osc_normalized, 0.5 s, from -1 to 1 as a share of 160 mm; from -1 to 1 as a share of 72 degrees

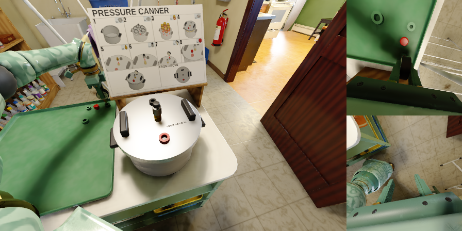R 369 -369 197, 0 0 -100, 43 -90 0, 54. L 558 549 80, 0 0 -100, 81 59 0, 19. Base. Head 21 46. Camera 185 29 475, 65 24 -72, 35 -94 0

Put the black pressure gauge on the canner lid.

[0.000, 0.000, 0.000, 0.000, 0.000, 0.000, 0.02, -0.078, -0.026, 0.656, 0.000, 0.000, 0.000, 0.99, 0.000, 0.000, 0.000, 0.000, 0.000]
